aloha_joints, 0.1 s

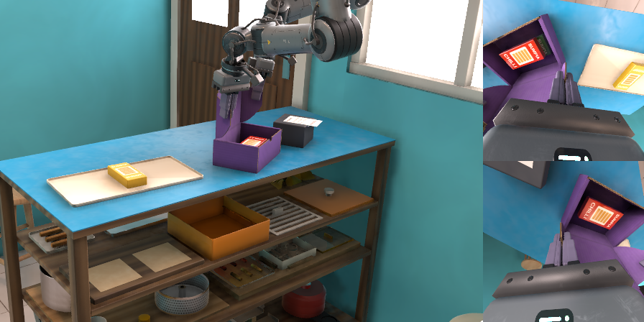R joints 15 38 -57 103 -55 -54 74, 320 -140 171, 14 11 -98, -64 77 0, 6. L joints -22 1 -31 106 39 -72 -34, 289 92 171, 16 -6 -98, 40 92 1, 6. Torso joints 742. Base. Camera -515 1478 622, 45 -83 -35, -87 -49 5
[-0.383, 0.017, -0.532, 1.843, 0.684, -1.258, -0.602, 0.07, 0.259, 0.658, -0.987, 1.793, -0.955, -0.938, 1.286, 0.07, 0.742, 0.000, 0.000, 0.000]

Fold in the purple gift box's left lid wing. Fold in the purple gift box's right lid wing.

[-0.335, 0.007, -0.646, 1.794, 0.939, -1.222, -0.452, 0.04, 0.184, 0.600, -0.932, 1.806, -0.926, -1.066, 1.505, 0.04, 0.742, 0.000, 0.000, 0.000]
